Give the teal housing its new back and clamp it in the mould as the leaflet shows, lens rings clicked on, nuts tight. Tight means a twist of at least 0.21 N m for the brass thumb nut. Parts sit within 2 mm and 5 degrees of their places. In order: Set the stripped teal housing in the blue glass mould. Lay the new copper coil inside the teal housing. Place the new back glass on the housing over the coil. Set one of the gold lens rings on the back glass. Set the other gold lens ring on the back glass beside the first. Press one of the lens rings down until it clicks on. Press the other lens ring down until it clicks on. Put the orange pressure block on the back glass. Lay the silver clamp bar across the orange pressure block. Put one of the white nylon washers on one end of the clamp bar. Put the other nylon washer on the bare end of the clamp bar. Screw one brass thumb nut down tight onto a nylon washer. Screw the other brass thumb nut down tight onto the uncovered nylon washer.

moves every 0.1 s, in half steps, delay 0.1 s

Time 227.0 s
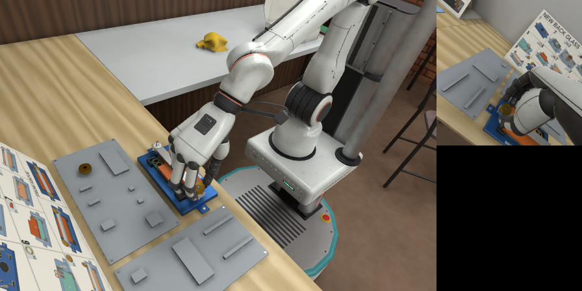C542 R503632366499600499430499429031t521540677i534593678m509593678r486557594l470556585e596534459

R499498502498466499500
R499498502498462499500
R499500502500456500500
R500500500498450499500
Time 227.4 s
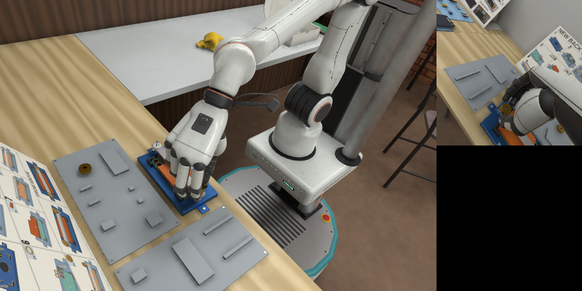C542 R503632366499600499455498411031t521540677i534593678m509593678r486557594l470556585e593534455

R498500499499448497500
R497498501499446497500
R499500502499444497500
R499500502501450498500
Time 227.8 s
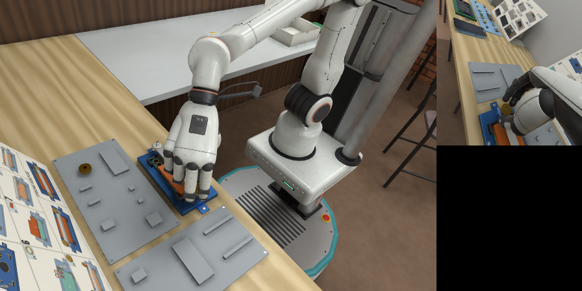C542 R503632366499600498487498401031t521540677i534593678m509593678r486557594l470556585e585533449

R499500502501472498500
hold
hold
R502500501501500498500
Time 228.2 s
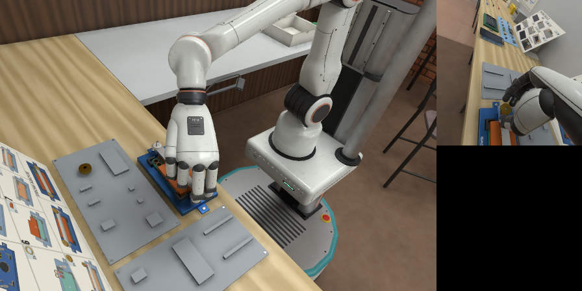C542 R503632366499600498515498401031t521540677i534593678m509593678r486557594l470556585e578533446

hold
Rt500505500i500495500m500496500
Rt500506500i500494500m500495500
Rt500506500i500494500m500495500
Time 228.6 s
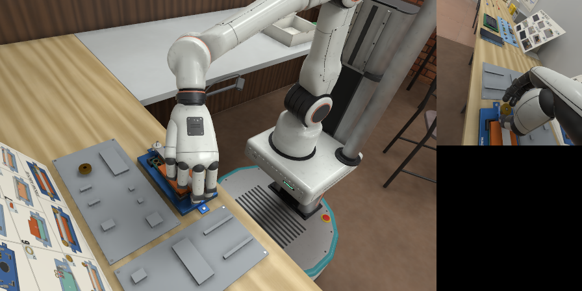C542 R503632366500600498515498401029t521541677i534592678m509592678r486557594l470556585e578534446

Rt500500499i500494500m500495500
R500500500500502500500i500498499m500498500
Rt501511497i499495498m500497498r500500499l501500499
R501500503500506500500t502522495i498492497m500494497r500500496l501500496
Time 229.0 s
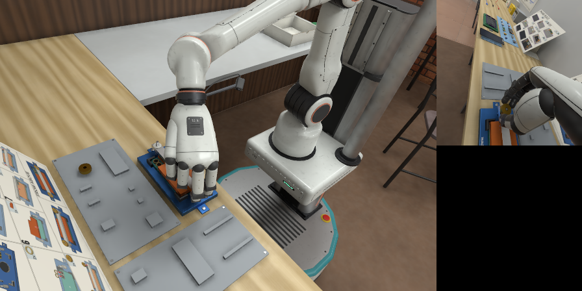C542 R503632366500600498515498401024t521541677i534586679m509587678r486557594l470556585e578534446

R501498503500518500500t503530491i498488496m499489495
R500498500500532500500i498487496r500500496l501501496
R501498498500548500500r500500496l501501496
R500498500499560502500m500489495r500501496
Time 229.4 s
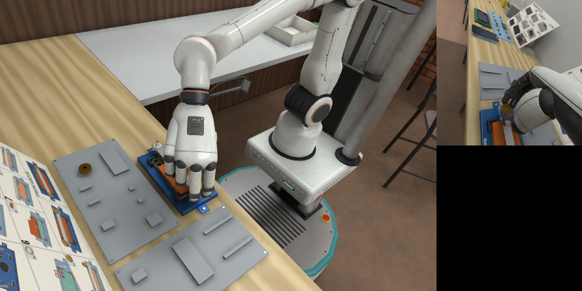C542 R503632366501600499502499400019t520545676i534585678m508586677r486557589l470556581e581533448

R500498500499560504500t507527491r500501496l500501497
R498498499499552502500m500488495r500501496l500501497
R497498501501546503500t512527492r500501496l500501497
R499498502501542503500
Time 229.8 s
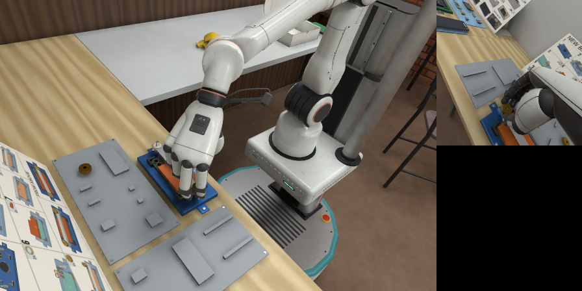C542 R504632366501600498461499408018t514546676i535583678m509587678r486558584l470558576e591533454

R497498501501540503500t516526492i496489496m499487495r499501497l500501497
R497498501501538503500
R500498500499538502500t518526492r499502498l500501498
R503498499500538500500i497486495m500491495
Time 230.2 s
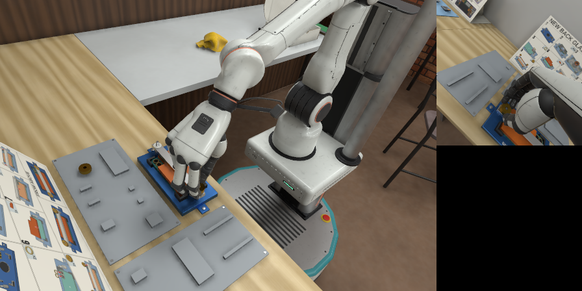C542 R503632366500600499436499423017t513547676i535585678m509584677r486559580l469559573e595534458

R503498499502538501500
R501498498502538501500t520526491m500492496r500502499
R501498498502540501500
R499498497502540501500
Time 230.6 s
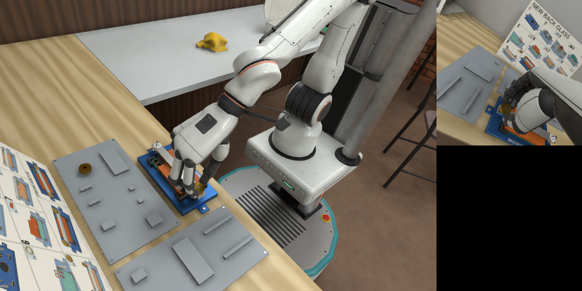C542 R503632366499600498417499444017t516546676i535585678m509585676r486560579l469559572e596534460

R498500499502546501500
R499498497502556501500t518528491i496485495
R500498496502564501500
R500498496502572501500
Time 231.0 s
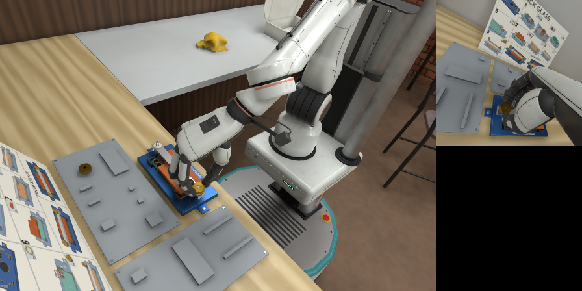C542 R503632367499600499403499475017t516546676i535586678m509584676r486561579l469559572e592534459

R498500499502578501500
R498500499503580499500
R499500504504580500500t506527490i496487495m499488495
R502500507505580498500t497522492m499486494
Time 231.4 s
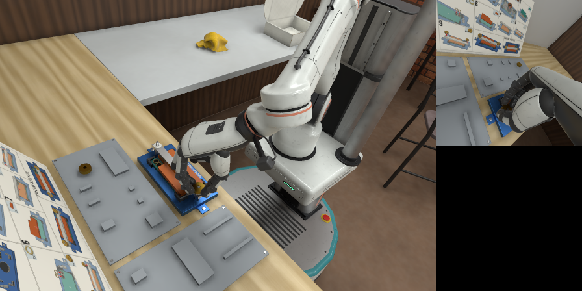C542 R503632365498600498404499529014t533549676i534582677m509587677r486561579l469559572e584533447

R505500508503582497500t488516494i499493497m499488495
R509504510503580497500i499494498
R510506506504580495500m500489496
R510508506502580494500t488506498i499495498m500491497
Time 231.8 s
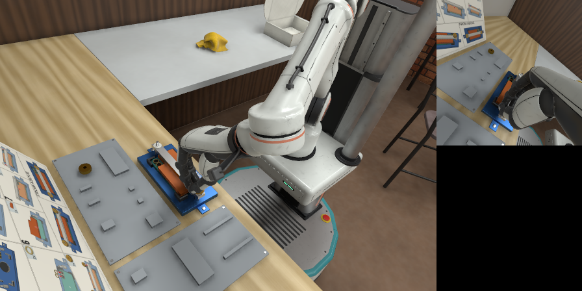C542 R502631365497600500437498577000t535562672i532579676m508585677r486561579l469559572e575536430

R512508507502578494500t488502500i500498500m500493498r500499501l501500501
R513510505502580494500t489499501i501501501m499495499r500499503l501499503
R514510503500580494500t489500500i501502501r500499504l501498504
R512512502500580494500t490500500m500496499r500499504
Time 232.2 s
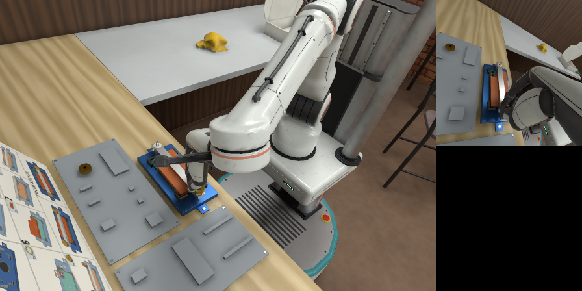C542 R502631366497600501490499599003t532557674i532577676m509585677r486560580l469559573e566542418

R512514502500570494500t491498501i500503501m500497499r500499504l501499503
R511514500500542494500
Rr500499503l501499503
R511514500
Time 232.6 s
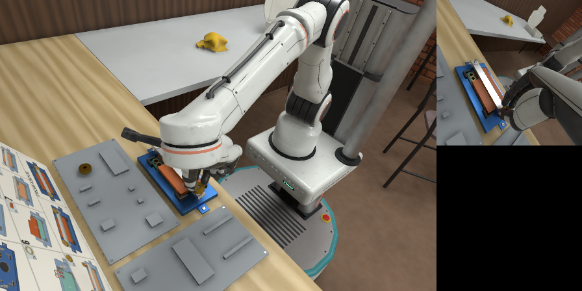C542 R502630366498600502536499593008t528554675i533580677m509586678r486559586l470557577e558546413

hold
R511512500t493499500i500501500m500497499r500500501l500500501
R513504499t493494500i501506500m500501499r500499502l500500502
R513500499t493487501i501512501m500508500r500500503l500500502
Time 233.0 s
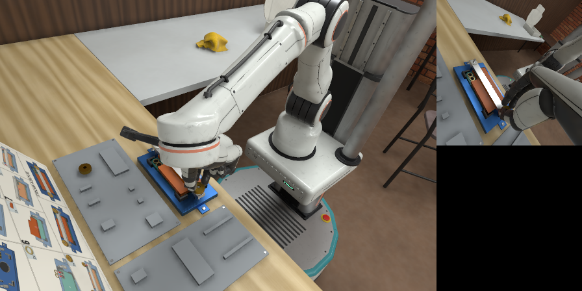C542 R502630366499600501536499593009t528553675i533581677m509586678r486558588l470556580e558546413

R511500500t493483502i501515501m500511501r500500503l500500502
R504498501499498497500t496484502m500509501r500500503l500500503
R502492501499494497500r500500503
R502488501501488498500t500498500r500499502
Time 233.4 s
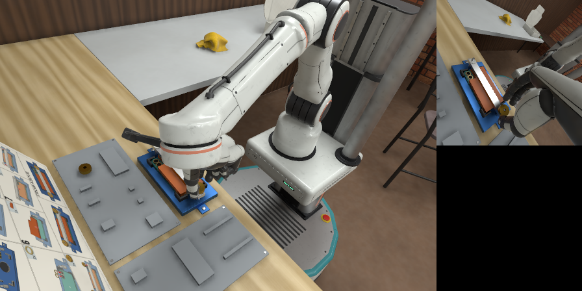C542 R504630366500600501535499594039t521536677i534597678m509596678r486558592l469556583e558546413

R503486503500474500500r500499502l501499501
R503484503500454500500
R501484503500434500500
R501486503500420500500
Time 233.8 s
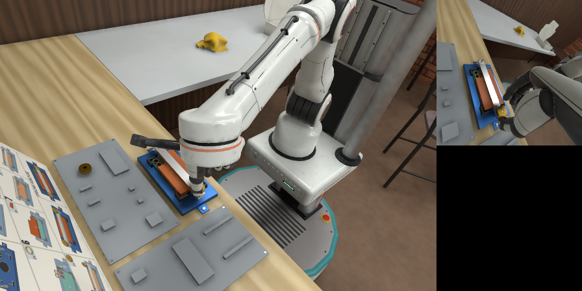C542 R504627366500600501510499600040t521535677i534597678m509597678r486557594l470555584e561544415

R499486502500410500500
R499486502500404500500
R500486504499398502500
R500486504499408502500
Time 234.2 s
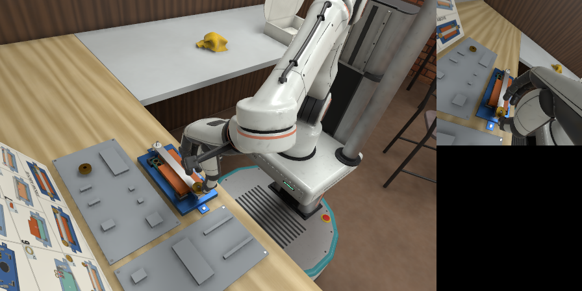C542 R503625366500600502443499582040t521535677i534597678m509597678r486557594l470555584e573537426

R501490503499448502500
R502496501499484502500
hold
hold
